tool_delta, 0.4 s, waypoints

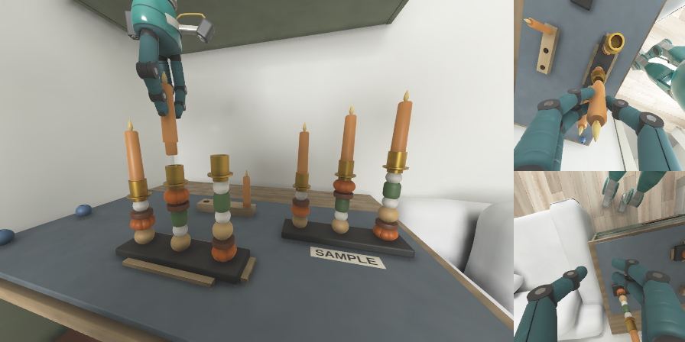R 254 -49 56, 1 100 0, -91 1 42, 34, tips 0 -26 146, 12 25 147, -12 25 147. L -150 -48 298, 1 100 0, 8 0 -100, 11, tips 0 15 144, 12 -14 146, -12 -13 145. Base. Head 46 11. Camera 245, 0 19 98, 100 0 0

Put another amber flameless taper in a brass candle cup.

R500500500500500500499t500501500i500500500m500500500 L501500502500500500489t500479489i500519492m500516494
